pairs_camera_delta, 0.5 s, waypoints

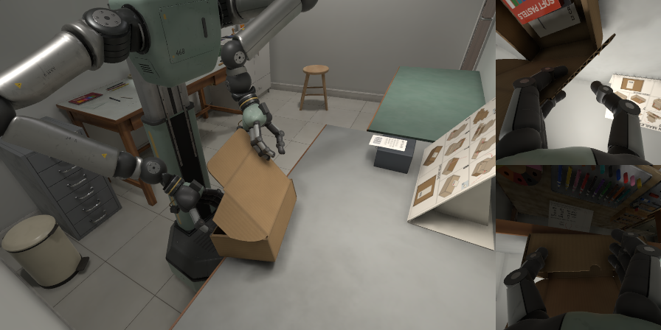R -82 157 782, 77 61 19, 20 -51 84, 99, tips 0 -59 145, 23 57 147, 0 57 147, -23 57 146. L 73 -38 768, 43 89 -11, 76 -29 58, 40, tips 0 29 145, 23 -24 146, 0 -28 147, -23 -28 147. Base. Camera 1388, -9 -81 -58

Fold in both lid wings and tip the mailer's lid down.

R: position x=+22 y=-6 z=-20 rotation rx=+6.2 ry=-4.3 rz=+9.1 grip=+1 thumb thumb_x=+0 thumb_y=+0 thumb_z=+0 index index_x=+0 index_y=+0 index_z=+0 middle middle_x=+0 middle_y=+0 middle_z=+0 ring ring_x=+0 ring_y=+0 ring_z=+0 | L: position x=+48 y=+24 z=-24 rotation rx=+4.0 ry=-9.3 rz=+8.8 grip=+2 thumb thumb_x=+0 thumb_y=+0 thumb_z=+0 index index_x=+0 index_y=+6 index_z=-1 middle middle_x=+0 middle_y=-2 middle_z=+0 ring ring_x=+0 ring_y=+0 ring_z=+0 | base forward=+0 left=+0 turn_left=+0.0
